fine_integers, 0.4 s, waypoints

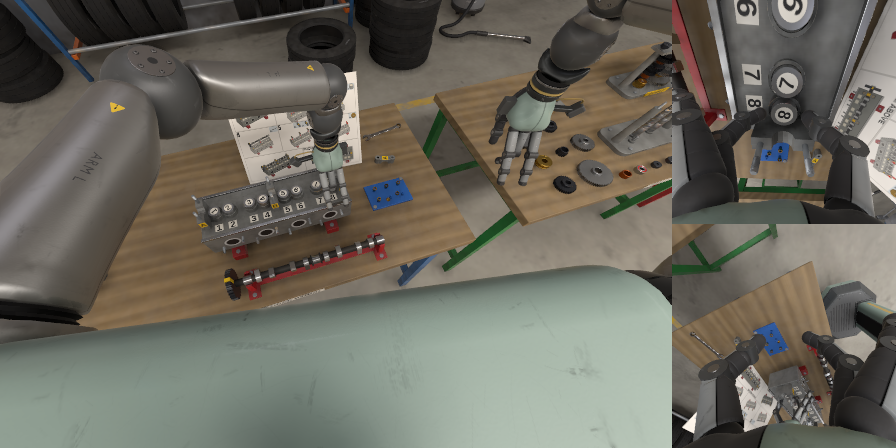R 492 -443 314, -1 0 -100, -99 17 1, 42, tips 0 -31 145, 23 102 129, 0 29 147, -23 102 129. L 574 -47 153, 0 0 -100, 99 16 0, 41, tips 0 30 145, 23 -99 132, 0 -28 146, -23 -102 129. Base. Camera 118 -11 782, 44 -6 -90, -13 -99 0
49184,-44313,31407,20235,-23980,-82,4180,0,-3062,14497,2303,10250,12896,0,2888,14671,-2303,10250,12896,57352,-4687,15252,20314,23947,1,4054,0,3000,14467,2303,-9932,13208,0,-2823,14613,-2303,-10239,12943,0,0,0

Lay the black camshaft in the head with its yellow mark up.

49163,-44318,31421,20226,-23973,-60,4215,0,-3146,14489,2303,10226,12899,0,2922,14666,-2303,10226,12899,57431,-4598,22578,20300,23939,-18,3969,0,2986,14457,2303,-10376,12775,0,-2791,14603,-2303,-10261,12924,-3,-15,-3
